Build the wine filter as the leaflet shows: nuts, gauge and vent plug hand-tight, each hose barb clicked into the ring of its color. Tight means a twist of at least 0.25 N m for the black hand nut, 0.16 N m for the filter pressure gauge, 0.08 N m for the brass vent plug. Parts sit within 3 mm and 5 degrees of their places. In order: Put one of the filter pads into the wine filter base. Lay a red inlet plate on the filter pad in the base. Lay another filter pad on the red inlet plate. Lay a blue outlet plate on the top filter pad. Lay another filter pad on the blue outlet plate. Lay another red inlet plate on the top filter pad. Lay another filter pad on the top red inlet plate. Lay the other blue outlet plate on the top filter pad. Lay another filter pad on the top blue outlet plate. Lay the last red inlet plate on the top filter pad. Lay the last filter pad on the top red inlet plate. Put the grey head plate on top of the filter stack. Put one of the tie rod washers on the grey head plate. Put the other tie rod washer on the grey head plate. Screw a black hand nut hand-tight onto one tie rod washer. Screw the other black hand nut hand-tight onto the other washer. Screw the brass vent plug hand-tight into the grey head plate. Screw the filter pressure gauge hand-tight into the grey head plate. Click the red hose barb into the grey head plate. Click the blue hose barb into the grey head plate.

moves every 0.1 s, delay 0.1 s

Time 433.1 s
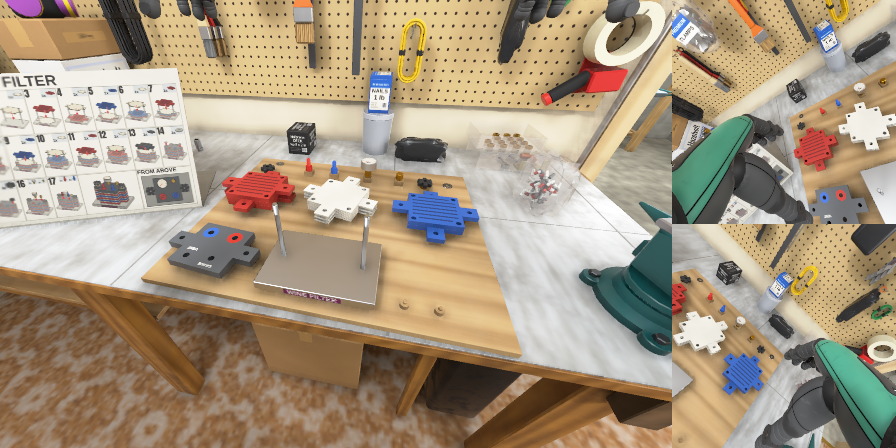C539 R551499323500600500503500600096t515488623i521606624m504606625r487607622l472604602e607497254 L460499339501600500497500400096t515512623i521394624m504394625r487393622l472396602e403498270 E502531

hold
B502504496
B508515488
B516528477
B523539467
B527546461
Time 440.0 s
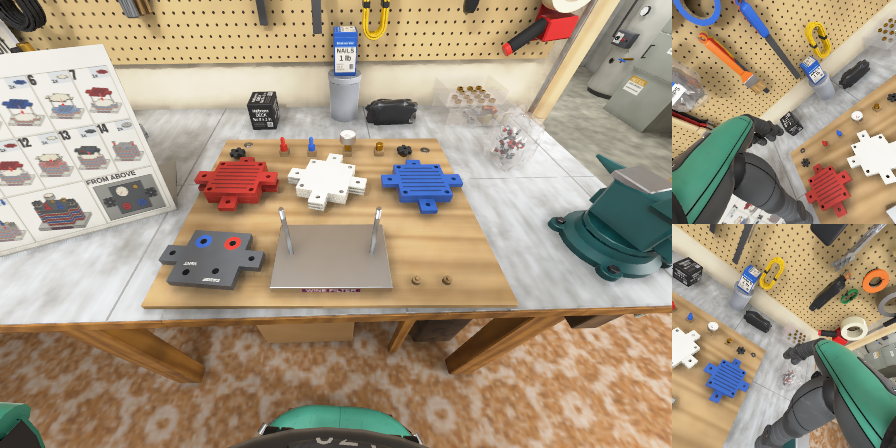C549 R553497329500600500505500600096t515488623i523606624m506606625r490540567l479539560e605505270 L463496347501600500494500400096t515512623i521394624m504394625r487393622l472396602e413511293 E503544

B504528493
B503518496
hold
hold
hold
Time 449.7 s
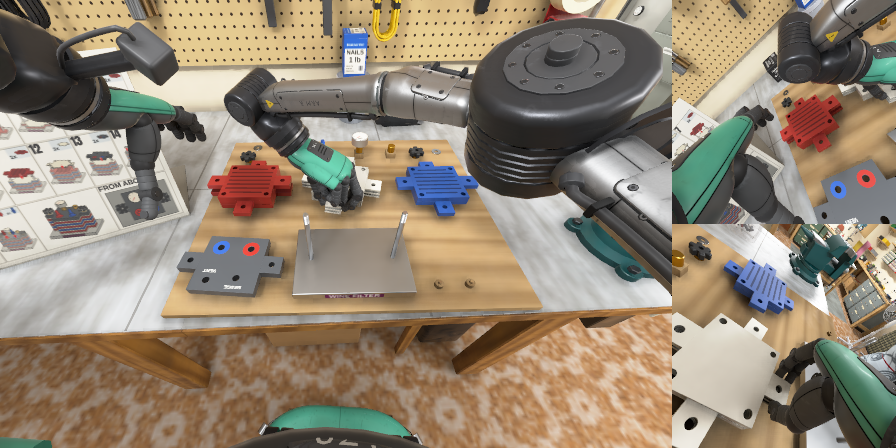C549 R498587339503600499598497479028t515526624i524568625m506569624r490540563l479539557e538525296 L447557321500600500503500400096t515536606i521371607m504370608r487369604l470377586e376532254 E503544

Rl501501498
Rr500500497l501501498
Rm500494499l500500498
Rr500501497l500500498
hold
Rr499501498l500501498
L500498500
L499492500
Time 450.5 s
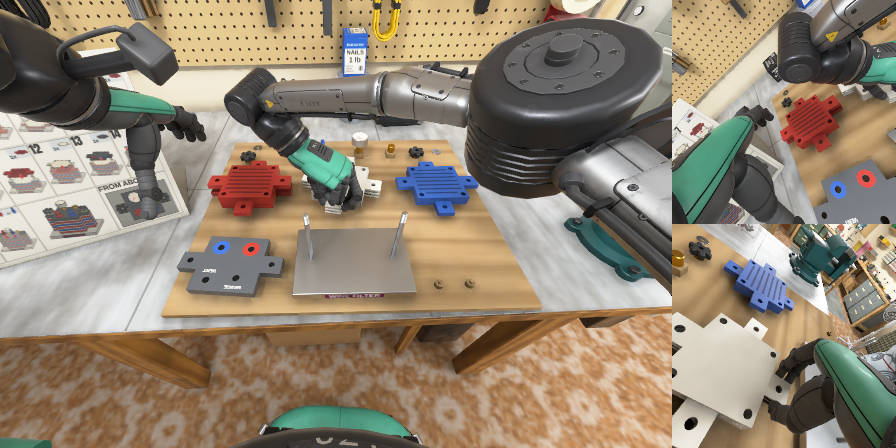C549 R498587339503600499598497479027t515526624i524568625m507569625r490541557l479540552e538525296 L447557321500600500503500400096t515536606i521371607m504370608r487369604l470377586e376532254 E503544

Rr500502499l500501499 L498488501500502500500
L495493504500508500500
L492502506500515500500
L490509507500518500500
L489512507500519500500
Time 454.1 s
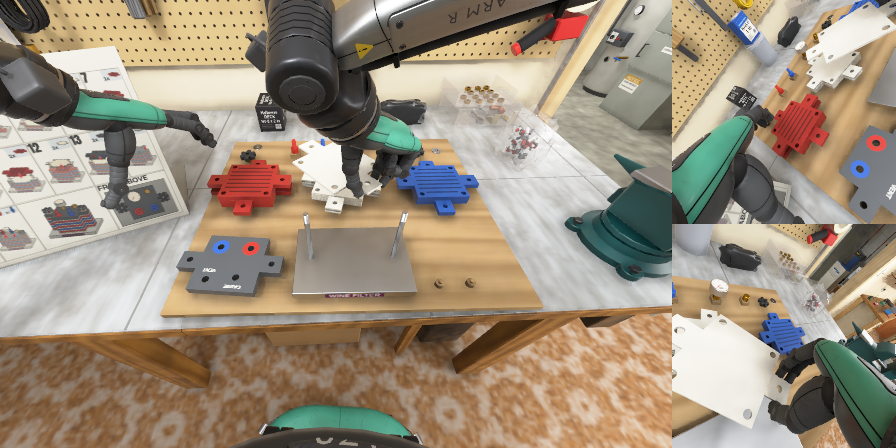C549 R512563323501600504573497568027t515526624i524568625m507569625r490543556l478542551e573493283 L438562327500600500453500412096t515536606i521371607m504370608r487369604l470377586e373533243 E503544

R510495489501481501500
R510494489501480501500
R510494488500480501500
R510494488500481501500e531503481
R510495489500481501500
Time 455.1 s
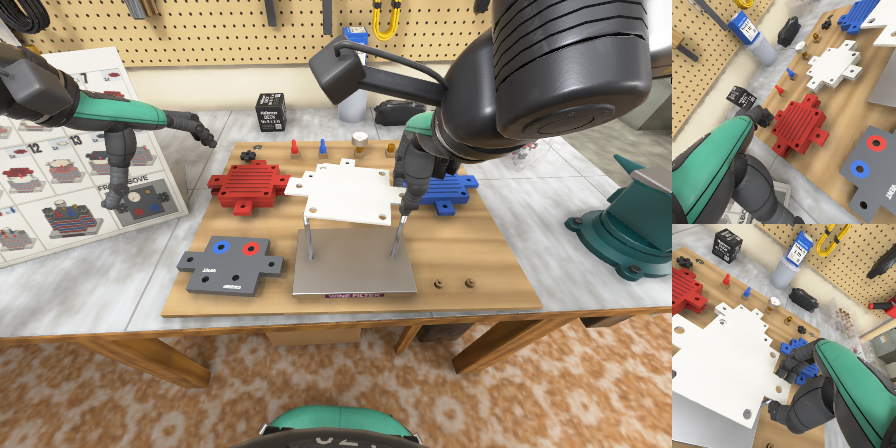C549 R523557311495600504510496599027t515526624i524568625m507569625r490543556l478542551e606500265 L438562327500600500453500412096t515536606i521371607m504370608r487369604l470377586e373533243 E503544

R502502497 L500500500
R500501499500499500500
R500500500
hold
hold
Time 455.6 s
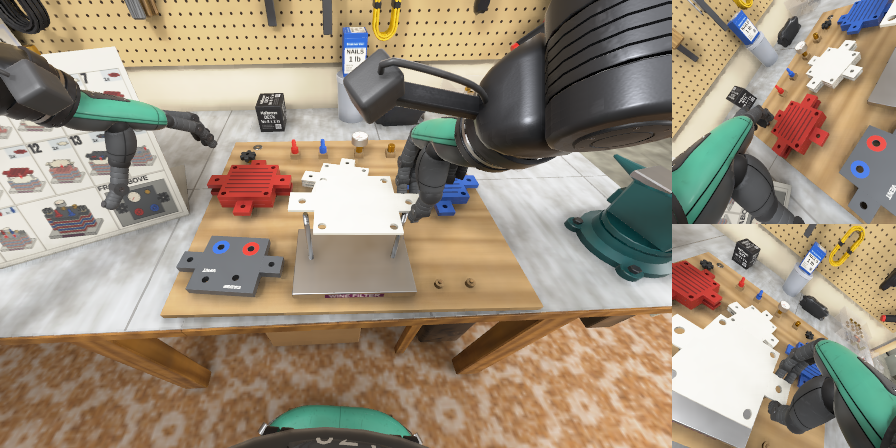C549 R524558309495600504500496600027t515526624i524568625m507569625r490543556l478542551e611503262 L438562327500600500453500412096t515536606i521371607m504370608r487369604l470377586e373533243 E503544

hold
hold
R501500501
hold
Rt502513497i499493499m499493498
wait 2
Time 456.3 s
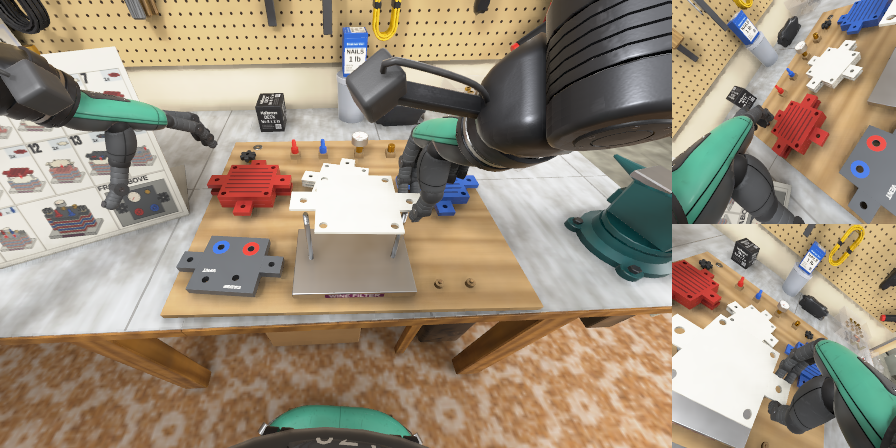C549 R525558309495600504500496600027t515526624i524568625m506568625r490543556l478542551e611503262 L438562327500600500453500412096t515536606i521371607m504370608r487369604l470377586e373533243 E503544

R500503501500499499500
R500506501
R500508502500500498500
R500507502
R500504501500500499500
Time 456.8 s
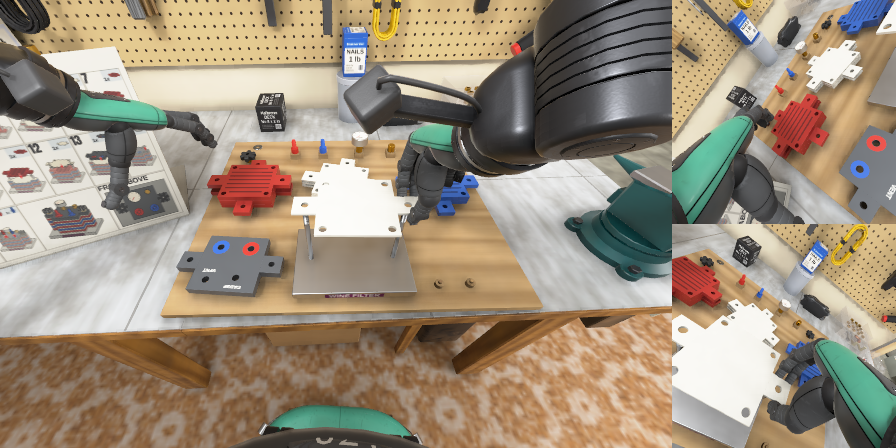C549 R525560310496600504500496600027t516526624i523568626m506568625r490543556l478542551e610503263 L438562327500600500453500412096t515536606i521371607m504370608r487369604l470377586e373533243 E503544

hold
hold
hold
R501499500501498502500
R501499500501496504500t500513497m500494498
hold
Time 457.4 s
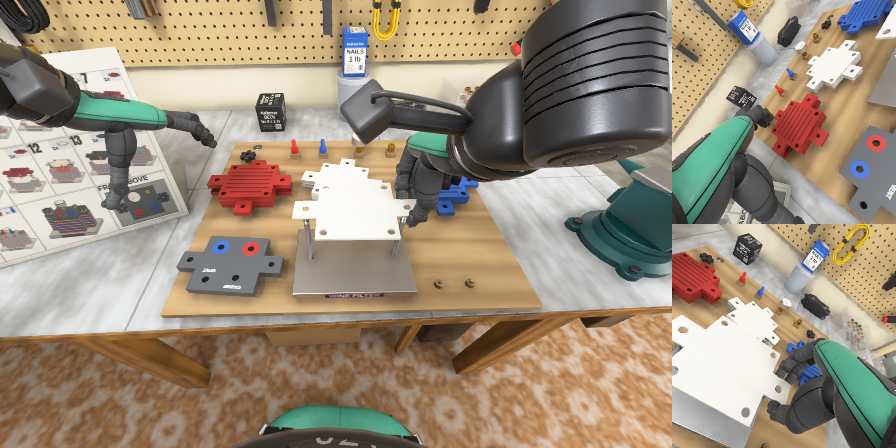C549 R525561310496600504499496600027t516526624i523568626m506568625r490543556l478542551e611504263 L438562327500600500453500412096t515536606i521371607m504370608r487369604l470377586e373533243 E503544

R501500500500498501500
R500500500
hold
hold
hold
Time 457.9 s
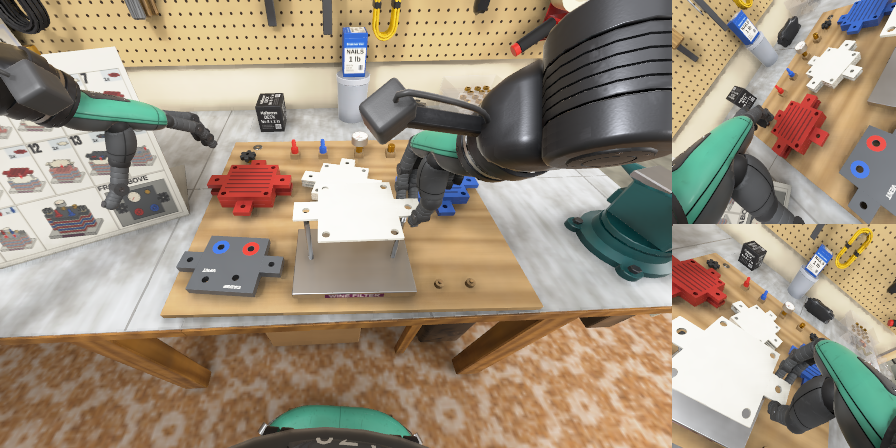C549 R525561310494600504495495600027t516526624i523568626m506568625r490543556l478542551e613506261 L438562327500600500453500412096t515536606i521371607m504370608r487369604l470377586e373533243 E503544

hold
R499500499
hold
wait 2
R501499500500501501500t499513497
R501499501500502501500
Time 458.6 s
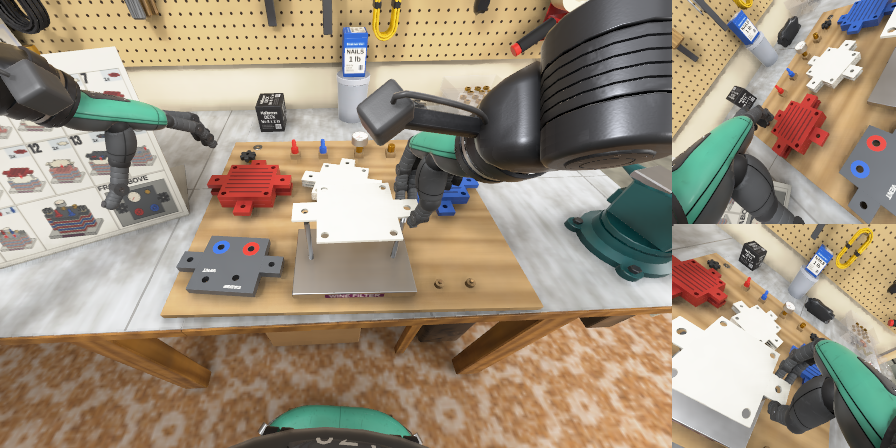C549 R525561310494600504495496600027t516526624i523568626m506568625r490543556l478542551e612506262 L438562327500600500453500412096t515536606i521371607m504370608r487369604l470377586e373533243 E503544

hold
hold
hold
R499500500500502500500
R499500500500503500500
hold
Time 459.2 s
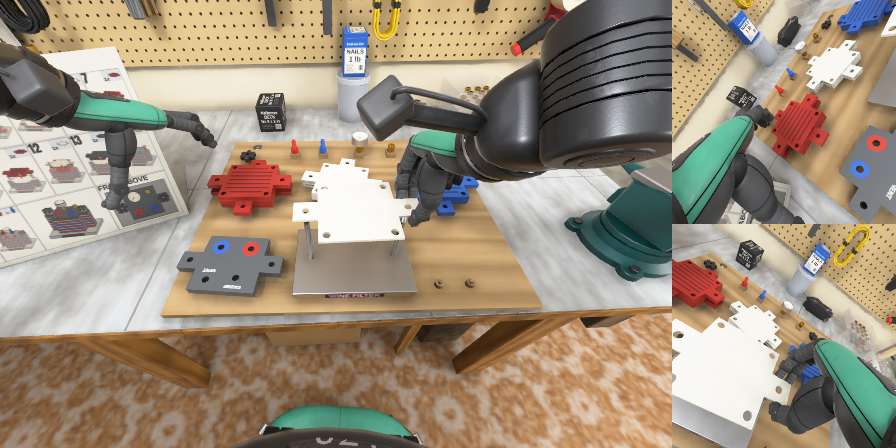C549 R525561310493600504498495600027t514525624i523568626m506568625r490543556l478542551e612506262 L438562327500600500453500412096t515536606i521371607m504370608r487369604l470377586e373533243 E503544

R500500500500501500500
Rt502514497
hold
hold
R500502500500501500500
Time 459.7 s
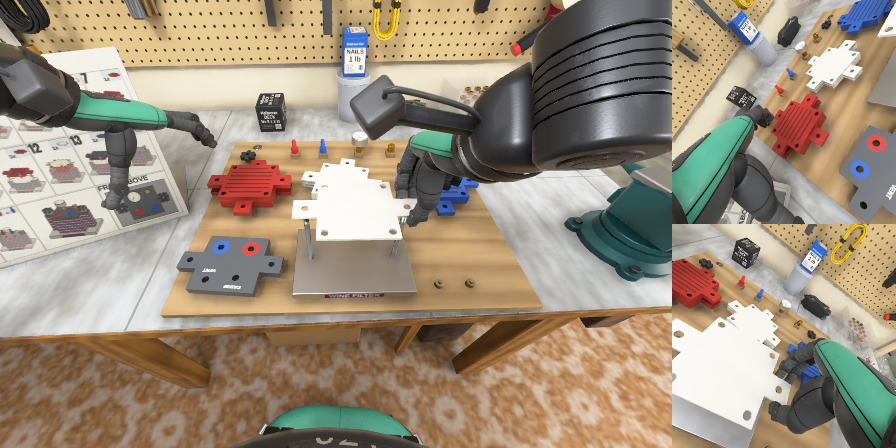C549 R525561310493600505500495600027t514526624i523568626m506568625r490543556l478542551e611505262 L438562327500600500453500412096t515536606i521371607m504370608r487369604l470377586e373533243 E503544

R500504499
R500506499
R500506500e498499501
hold
hold
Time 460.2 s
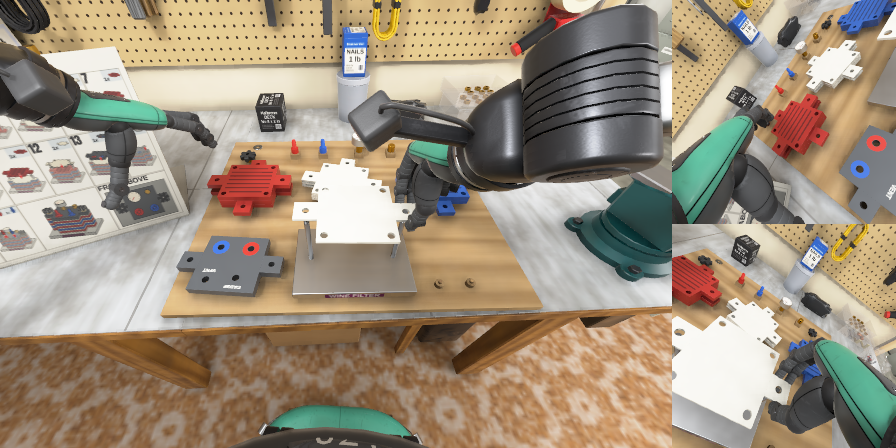C549 R524564310493600505501496600027t515526624i523568626m506568625r490543556l478542551e611505263 L438562327500600500453500412096t515536606i521371607m504370608r487369604l470377586e373533243 E503544

hold
R501501500
R501503500
hold
hold
hold
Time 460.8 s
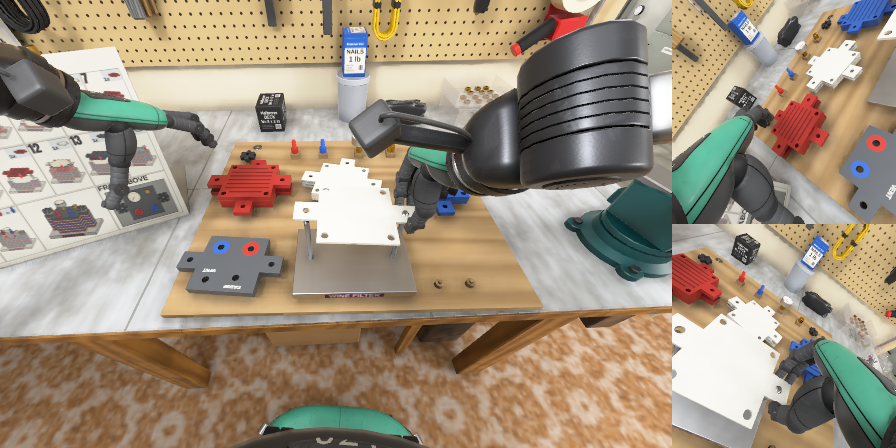C549 R525565310493600505501496600027t515526624i523568626m506568625r490543556l478542551e611505263 L438562327500600500453500412096t515536606i521371607m504370608r487369604l470377586e373533243 E503544

R500496500
R500492500
R500490500
R500491499
R500494499
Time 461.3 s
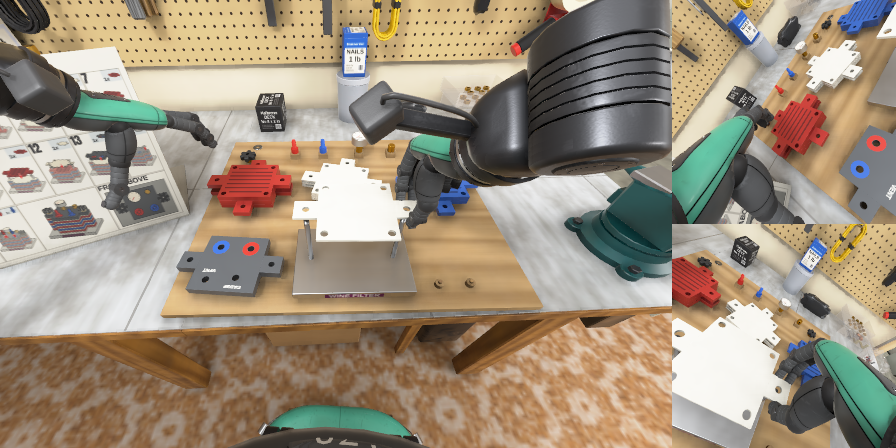C549 R525562310493600505501495600027t515526624i523568626m506568625r490543556l478542551e611505263 L438562327500600500453500412096t515536606i521371607m504370608r487369604l470377586e373533243 E503544

hold
hold
hold
R500502501499499500500
R500505501499498500500
R500507500
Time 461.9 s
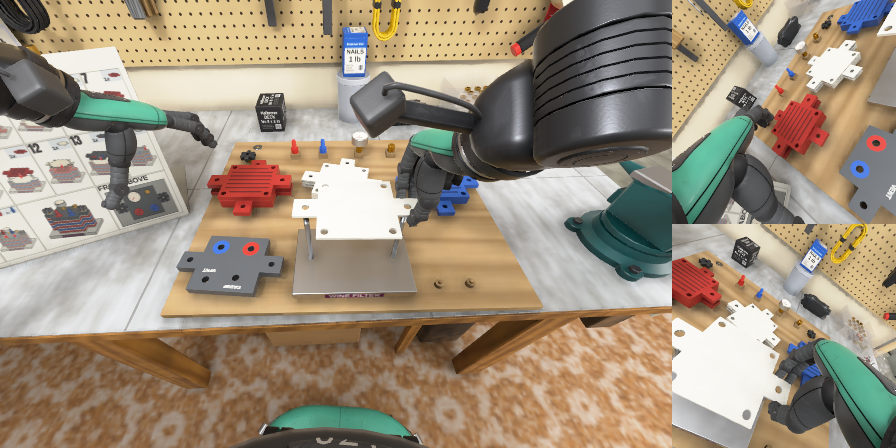C549 R525561310493600504500496600027t515526624i523568626m506568625r490543556l478542551e611505262 L438562327500600500453500412096t515536606i521371607m504370608r487369604l470377586e373533243 E503544

R500507499
hold
R500501500
hold
hold
R500504499
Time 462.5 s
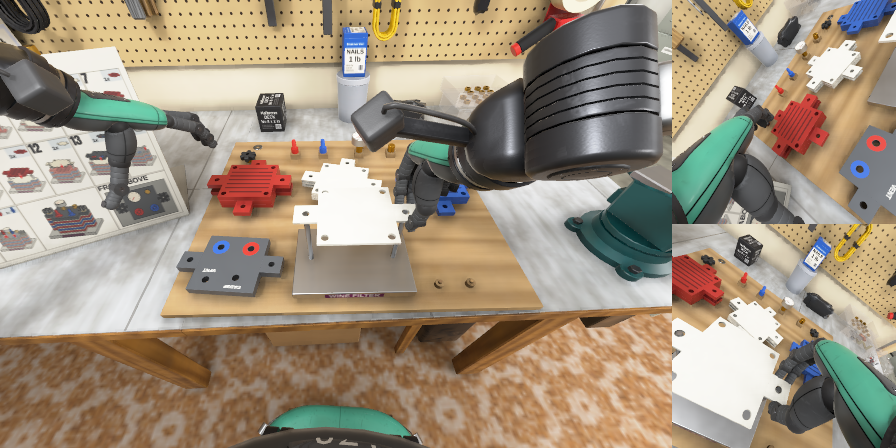C549 R525564310493600504499496600027t515526624i523568626m506568625r490543556l478542551e612506263 L438562327500600500453500412096t515536606i521371607m504370608r487369604l470377586e373533243 E503544

R500510499
R500516499
R500520501
R500523502e496504507
R499522501
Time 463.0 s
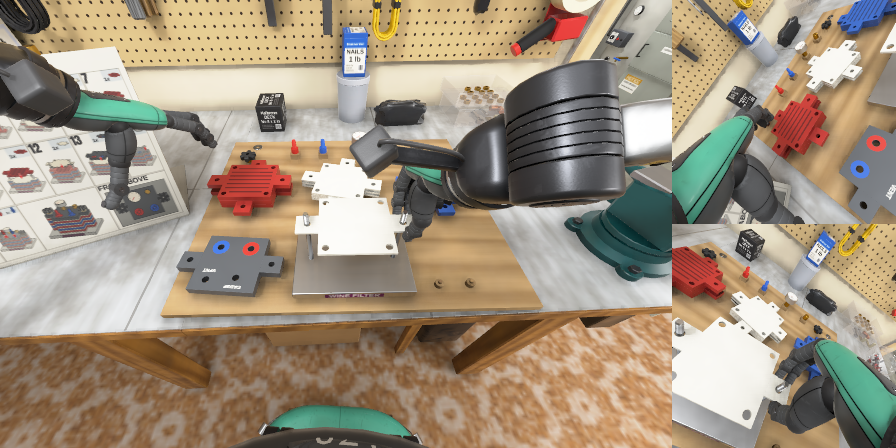C549 R525570310493600503499496600027t515526624i523568626m506568625r490543556l478542551e611508265 L438562327500600500453500412096t515536606i521371607m504370608r487369604l470377586e373533243 E503544

R500513500
R500505500
hold
hold
hold
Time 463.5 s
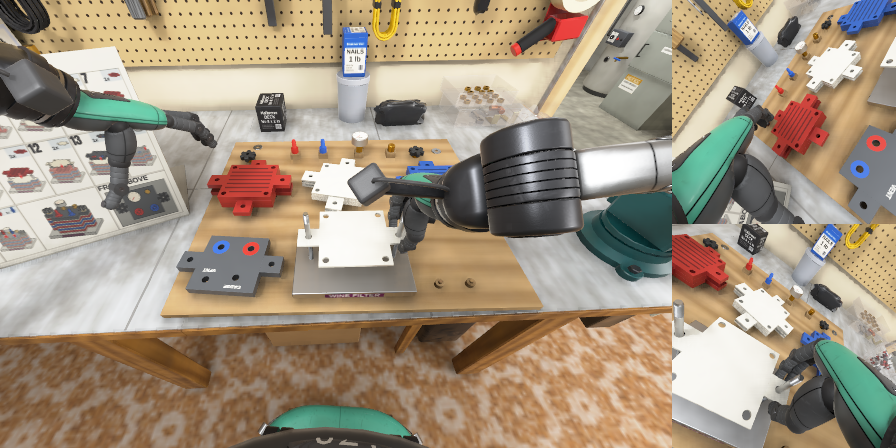C549 R524576311493600504499496600027t515525624i523567626m506568625r490543556l478542551e610509267 L438562327500600500453500412096t515536606i521371607m504370608r487369604l470377586e373533243 E503544

R500503501499500497500
R500506501498500496500
R499509500498500496500
R500511500
R501511499
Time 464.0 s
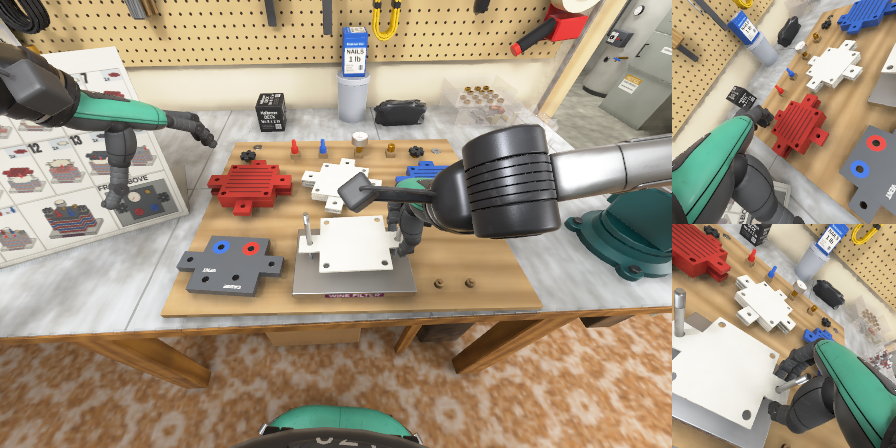C549 R524579310498600501499499600027t515525624i523568626m506568625r490543556l478542551e608508269 L438562327500600500453500412096t515536606i521371607m504370608r487369604l470377586e373533243 E503544

R501510499
R501507499499501500500
Rt501510498i499494499m500496499
R500500500500500500500t500504500i500498500m500499500
Rt500499500i500501500m500501500
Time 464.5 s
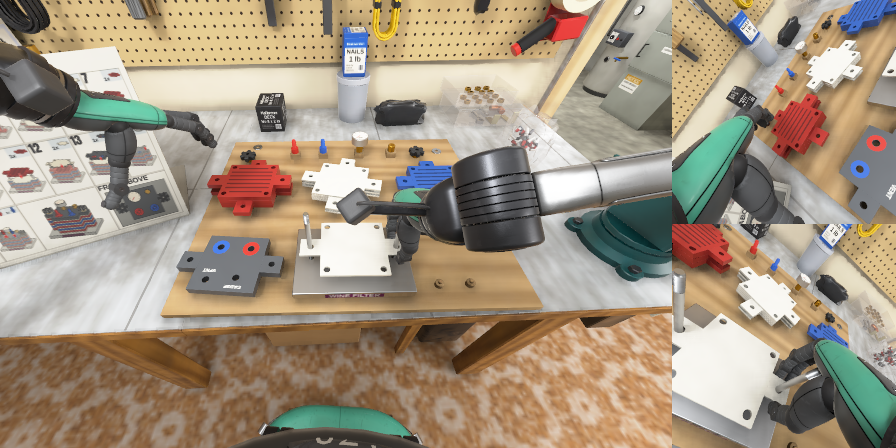C549 R525583310498600500500500600028t515525624i523568626m506568625r490543556l478542551e607510271 L438562327500600500453500412096t515536606i521371607m504370608r487369604l470377586e373533243 E503544

Rt500499500i500501500m500501500
Rt500498500i500502500m500502500
Rt500498500i500503500m500502500
R500499500t500495500i500506500m500506500r500499502l500499501
Rt500494500i500507500m500506500r500497503
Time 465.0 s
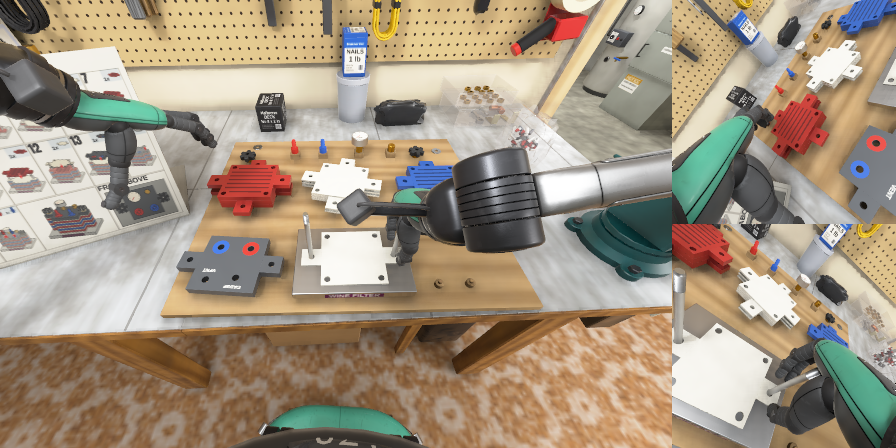C549 R525583310498600501500499600034t515522625i523571626m506571625r490543556l478542551e607510271 L438562327500600500453500412096t515536606i521371607m504370608r487369604l470377586e373533243 E503544

Rm500505500r500498506l501498505
Rr500499504l500499504
Rr500500503l501499506
Rr500500502
Rr500500502l501499503
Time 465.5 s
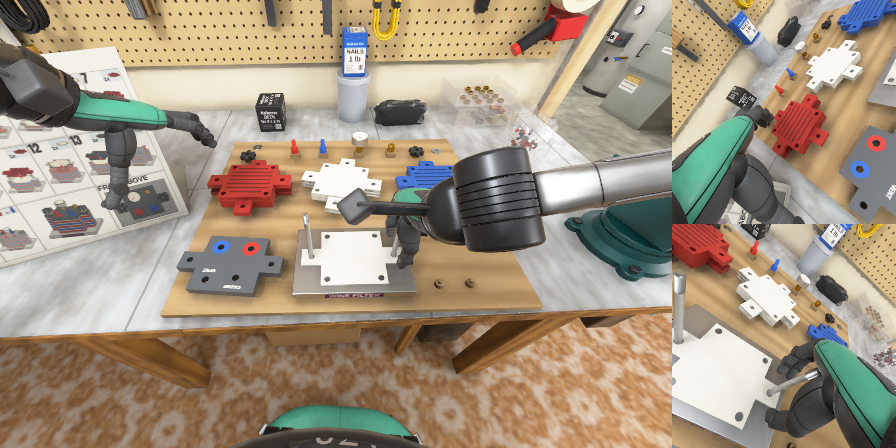C549 R525583310498600501500499600045t515517625i523577626m506577625r490540562l479540557e607510271 L438562327500600500453500412096t515536606i521371607m504370608r487369604l470377586e373533243 E503544

Rr500500502
Rr500500502l500500501
Rr500500502
hold
R500499500
R500493500
R502487501
R511483503
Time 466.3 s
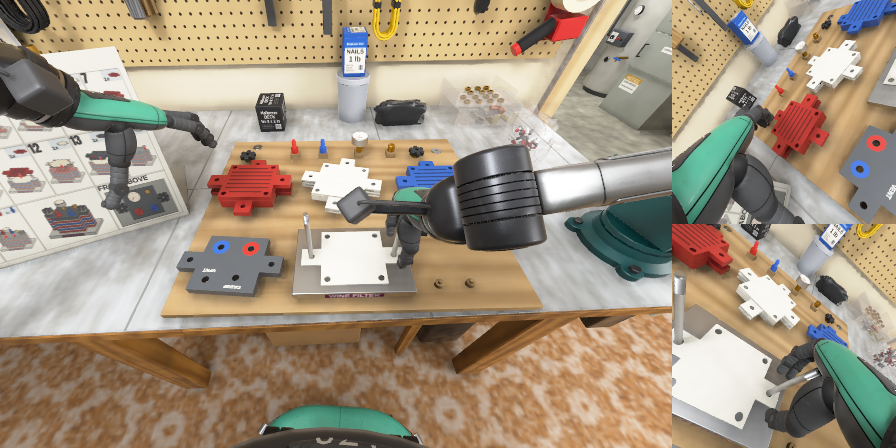C549 R525582310498600501500499600045t515517625i523577626m506577625r490540566l479539559e607510271 L438562327500600500453500412096t515536606i521371607m504370608r487369604l470377586e373533243 E503544

R521480506500499499500
R530478509
R537479512499499499500
R540479513
R541479513
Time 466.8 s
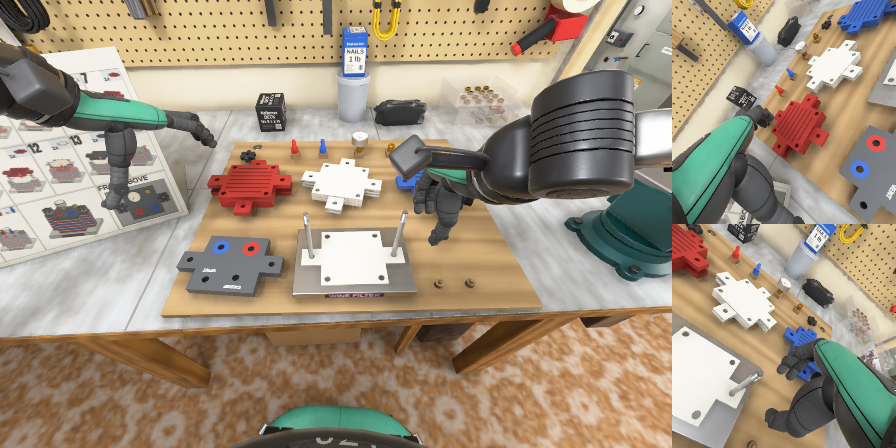C549 R537572314499600500498500600045t515517625i523577626m506577625r490540566l479539559e618512257 L438562327500600500453500412096t515536606i521371607m504370608r487369604l470377586e373533243 E503544

R540479512500500499500e515513469
R539479512
R535481511
R531484510
R523488508
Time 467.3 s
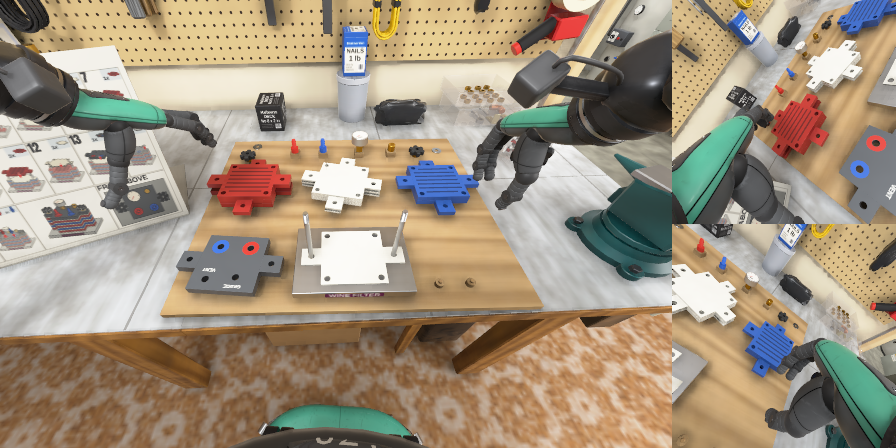C549 R558560321500600500498500600045t515517625i523577626m506577625r490540566l479539559e626520242 L438562327500600500453500412096t515536606i521371607m504370608r487369604l470377586e373533243 E503544

R515492505
R507495502
R502498501
hold
hold
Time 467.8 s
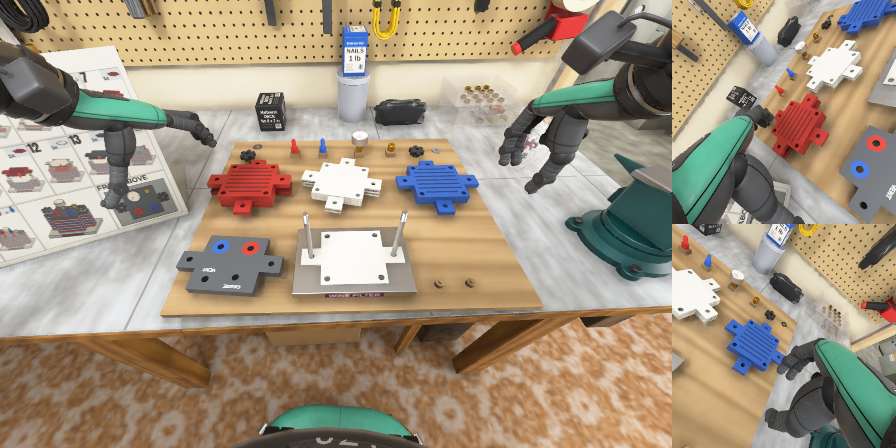C549 R566556323500600500498500600045t515517625i523577626m506577625r490540566l479539559e627522239 L438562327500600500453500412096t515536606i521371607m504370608r487369604l470377586e373533243 E503544

hold
B498501493
B496501485
B496500483
hold
hold
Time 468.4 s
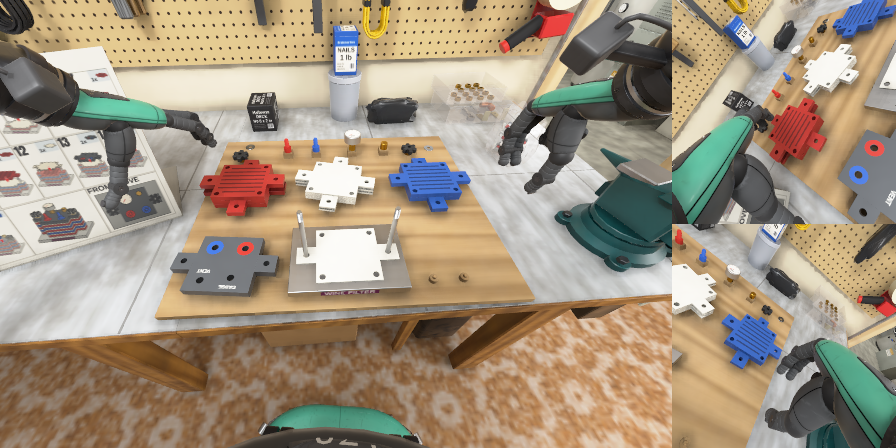C549 R565556323500600500498500600045t515517625i523577626m506577625r490540566l479539559e627522239 L438562327500600500453500412096t515536606i521371607m504370608r487369604l470377586e373533243 E503544

hold
hold
hold
hold
hold
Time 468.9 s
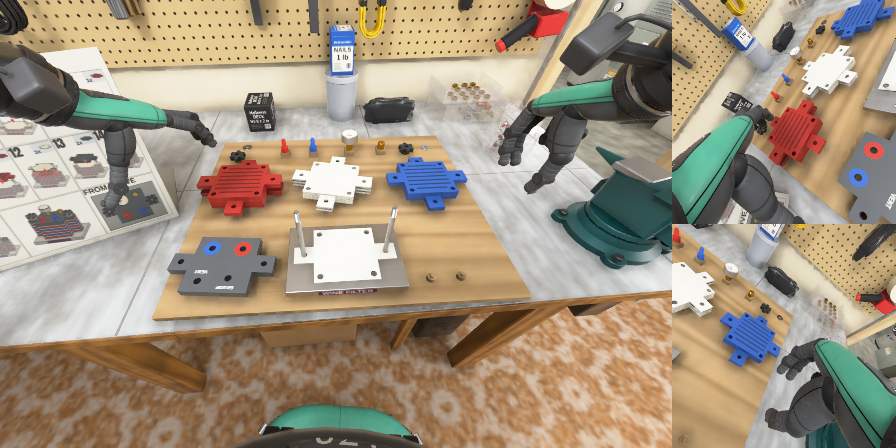C549 R565557323500600500498500600045t515517625i523577626m506577625r490540566l479539559e627522239 L438562327500600500453500412096t515536606i521371607m504370608r487369604l470377586e373533243 E503544

hold
R500500500
hold
R500498500 L500498500
R499491501 L500492500
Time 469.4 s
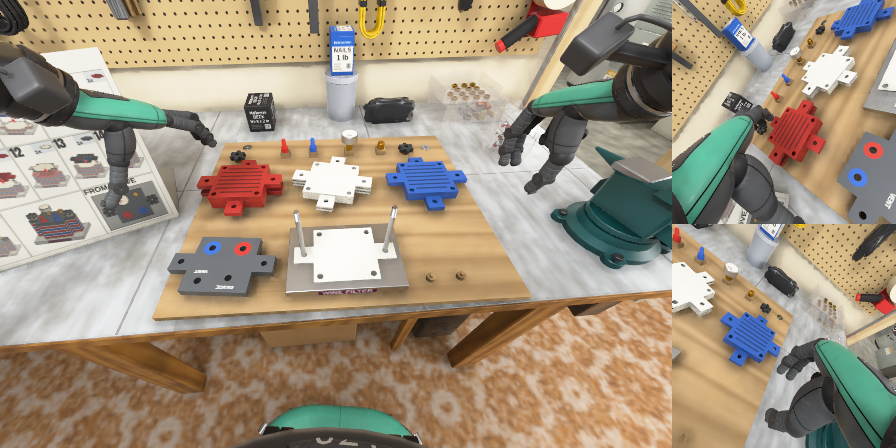C549 R565557323500600500498500600045t515517625i523577626m506577625r490540566l479539559e627522239 L438562327500600500453500412096t515536606i521371607m504370608r487369604l470377586e373533243 E503544

R495488503 L502488503500499500500t500497503i500503503m500504503r500504503l502504504
R484497510500502500500 L506497513500493500500t500491508i500509508m500510508r500509508l502509509
R473509517500503500500 L510509523500487500500t500488510i500511510m500512510r500512510l502511510
R465518523501504500500 L513518530500484499500t500490508i500512509m500512509r500512509l500506505
R461522526501505500500 L514521533501482499500t500493505i500507505m500506504r500506504
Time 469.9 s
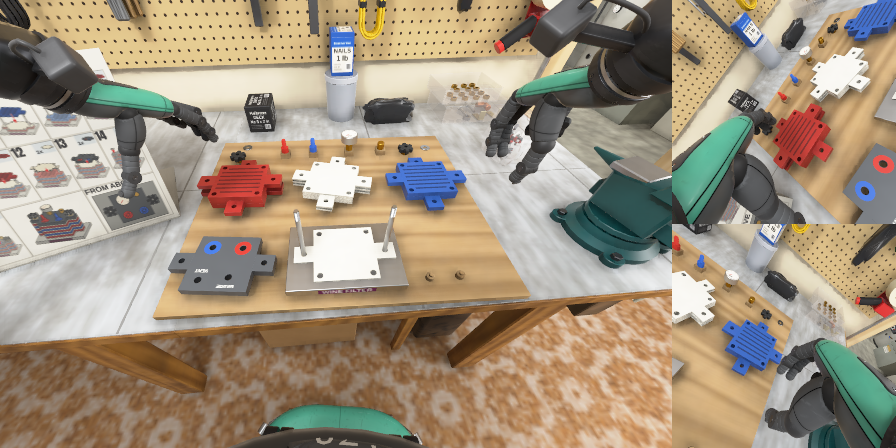C549 R559555327500600500500500600046t515517625i523577626m506577625r490540566l479539559e623517247 L441561332500600500462500408096t515529613i521378614m504378616r487377612l472388596e374534250 E503544

R460523526501504500500e471481544 L515523533501481500500t500495502i500506503m500505503r500506504
R460523525501504500500e467483543 L515522531501482500500t500496502i500503502r500503502
R460522524501505500500e464489542 L514521530501483500500t500494502i500509503m500505501
R459522525502505500500e463495540 L513520527501485500500t500504497i500501500m500501500
R460523526502504500500e460500538 L509519518501490500500t500501500
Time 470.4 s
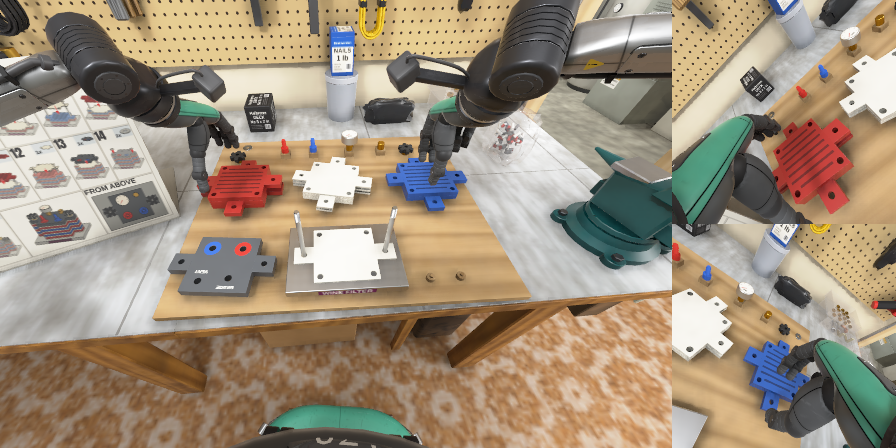C549 R538567341501600500509500600046t515517625i523577626m506577625r490540566l479539559e607507269 L448572349502600500494500400096t515518620i521389621m504387621r487386618l473392600e382539268 E503544

R461522525501504501500e459502534 L504515509501495500500t500486504i500506502m500503501
R464520522501504501500 L501509502501498500500t500501500i500499500m500499500
R469517518502504500500 L500502500t500494501i500503501m500502501
R480516512 Lt500506498i500495499m500498500
R491513507 Li500497499
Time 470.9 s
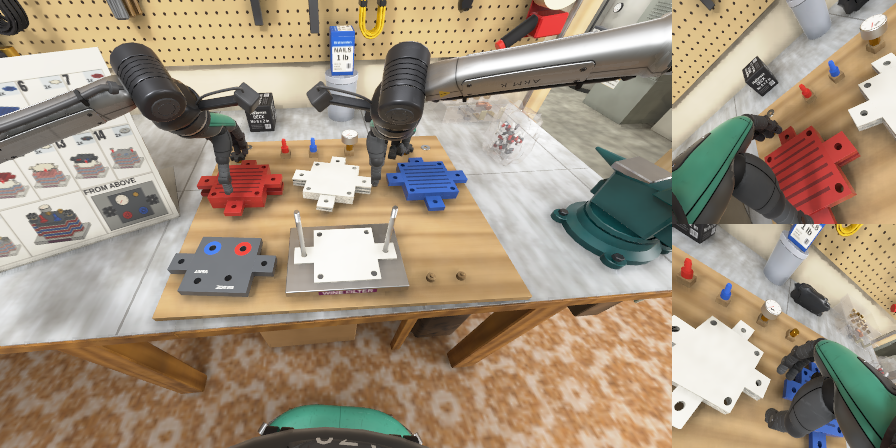C549 R518579353501600502516498599046t515517625i523577626m506577625r490540566l479539559e587509287 L451579354502600501504501400096t515516620i521391621m504388622r487386618l473392600e386541273 E503544

R498508503 Li500497499
hold
hold
hold
hold
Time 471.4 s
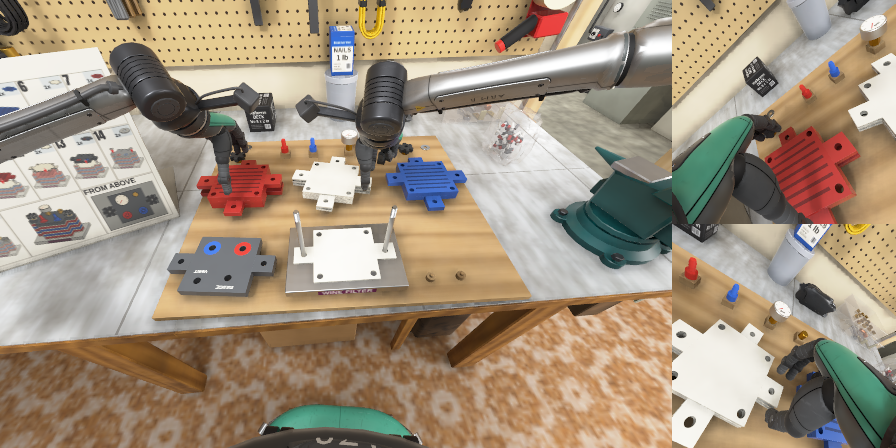C549 R515583355501600502517497599046t515517625i523577626m506577625r490540566l479539559e583511289 L451579354502600501504501400096t515518620i521388621m504387622r487386618l472392599e386541273 E503544

hold
hold
R501499499 L501499500
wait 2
L500501500
L501505499
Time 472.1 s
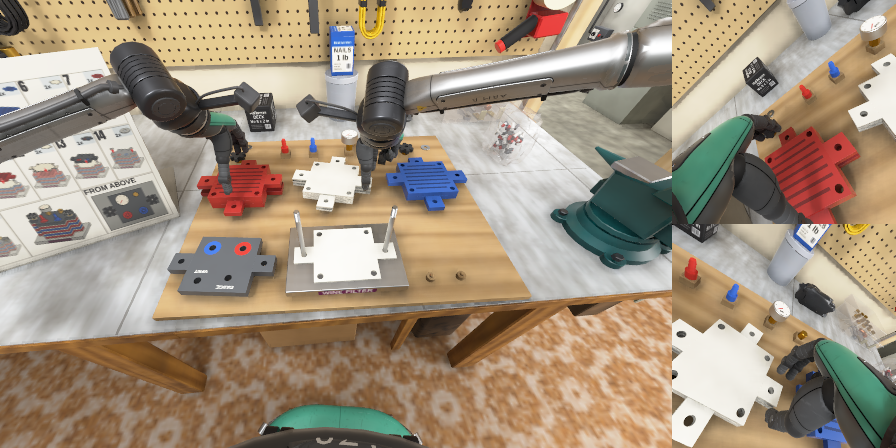C549 R515582355501600503517497599046t515517625i523577626m506577625r490540566l479539559e584511289 L451578354502600501504501400096t515518620i521388621m504387622r487386618l472391599e386541274 E503544

L502510499
L502512499
L501513499t500497502i500503502m500503502r500503502l500506504
L501512499t500492504i500508504m500508503r500509504l500507505
L500510500t500488504i500512504m500512503r500512503
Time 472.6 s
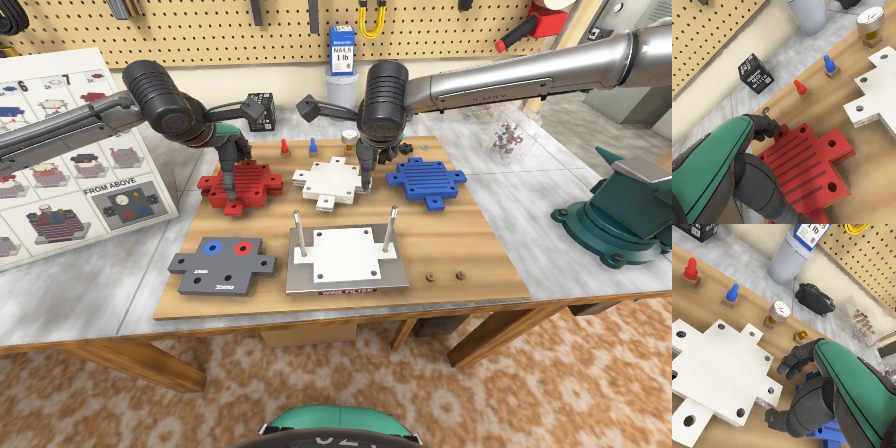C549 R515582355501600503517497599046t515517625i523577626m506577625r490540566l479539559e584511289 L452583354502600501503501400096t515518620i521388621m504388622r487387618l472393600e386543273 E503544

L500506500t500496501i500503501m500501500r500507502l500501501
Lt500494502i500502501m500500501
Lt500492502m500500501r500502501
R500500501 Li500503501m500501501r500502501
Li500504502m500502501l499500500
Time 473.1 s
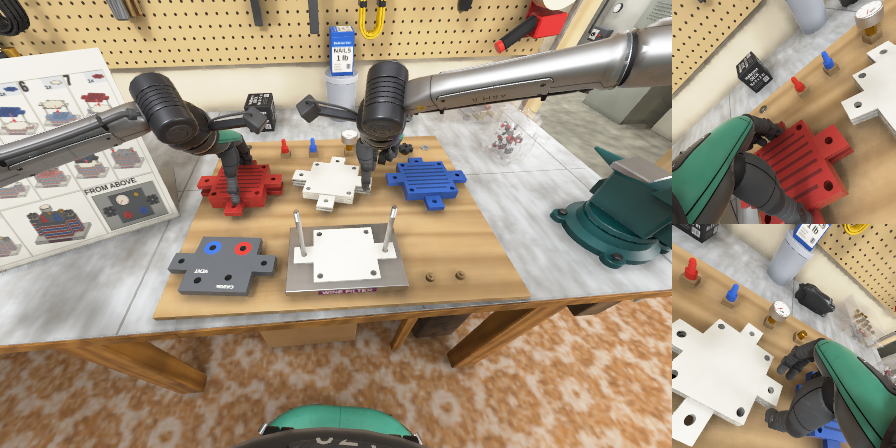C549 R515582355501600503517497599046t515517625i523577626m506577625r490540566l479539559e584511289 L452585354502600502504502400096t515512623i521394624m504393625r487395621l473399604e386544274 E503544

Lt500490503i500507502m500506501l500503501
L497500500r500501500
L493497499
L485497499
L479498499t499492502i500504501m500502500
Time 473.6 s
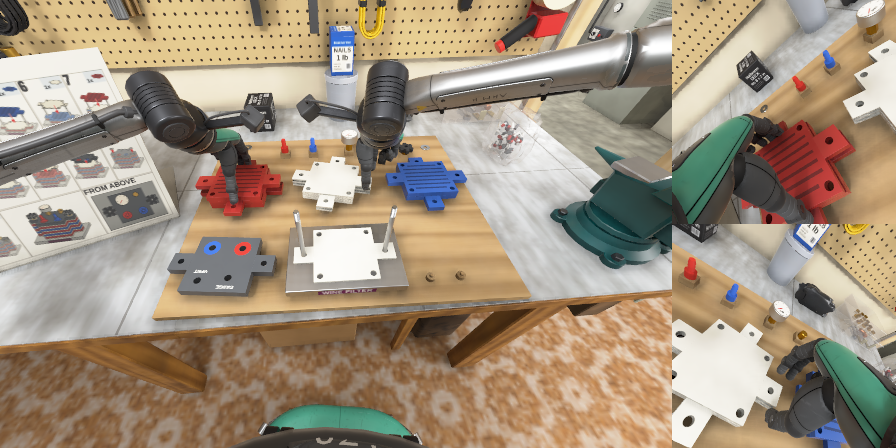C549 R515583355501600503517497599046t515517625i523577626m506577625r490540566l479539559e584511289 L450585354502600501504501400096t516512623i521396624m504396625r487395621l473405607e385543272 E503544

L481501499t500497501i500501501m500501500l500499500
L488503499t500501500i500499500m500499500r500499500
L495502500i500499499m500499500r500498500l500498499
L498502500t499497501m500501501r500501500l499495498
L499503500t499492503i500502501m500503501
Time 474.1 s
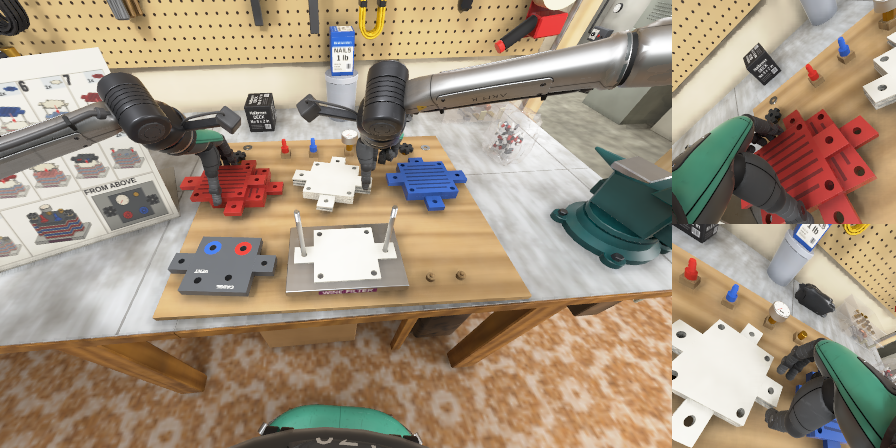C549 R515582355501600503517497599046t515517625i523577626m506577625r490540566l479539559e584511289 L443585354502600501503501400096t516513623i521394624m504394625r487394621l473404607e382542268 E503544

L499505499t499488503i500503501m500504500
Lm500503500r500502501
Lt500490503
Li500505501
Lr500502500
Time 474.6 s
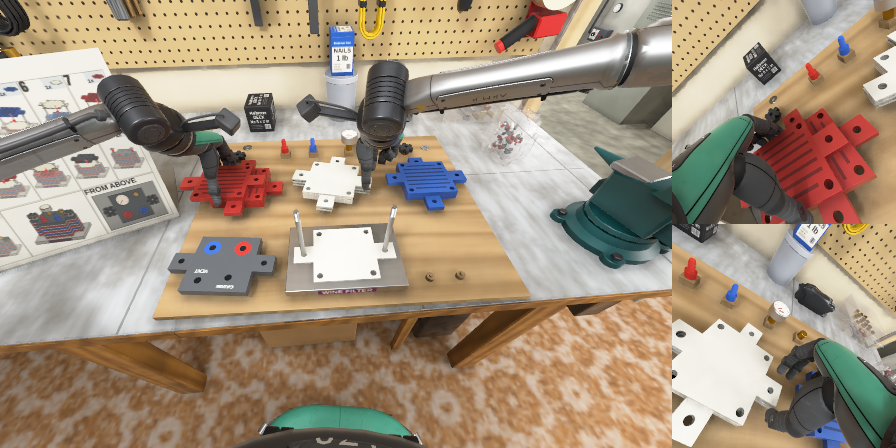C549 R515582355501600503517497599046t515517625i523577626m506577625r490540566l479539559e584511289 L443586354502600501504501400096t516512623i521394624m504395625r487395622l472400605e382543268 E503544

hold
hold
R500504501
R500509502
R499512502
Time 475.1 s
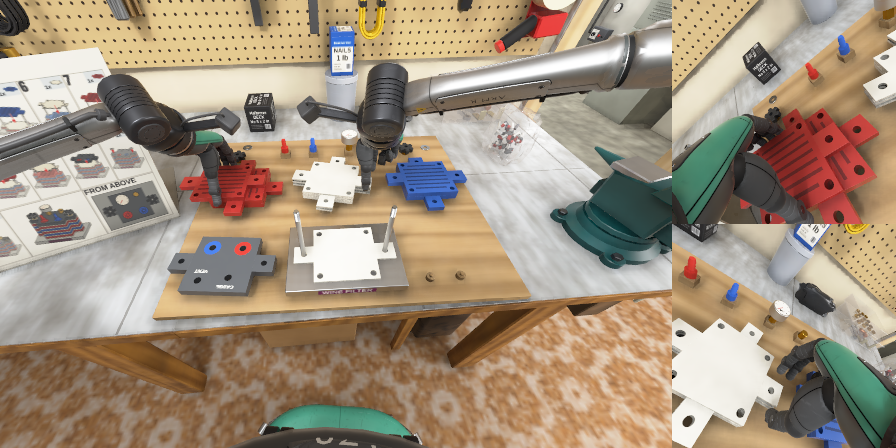C549 R515584355501600503517497599046t515517625i523577626m506577625r490540566l479539559e584511289 L443586354502600501504501400096t516512623i521395624m504395625r487395621l472400605e382542268 E503544

R499511501
R500506501
hold
R500500500
Rt500504500i500496500m500497500
Rt500506499i500493499m500492500
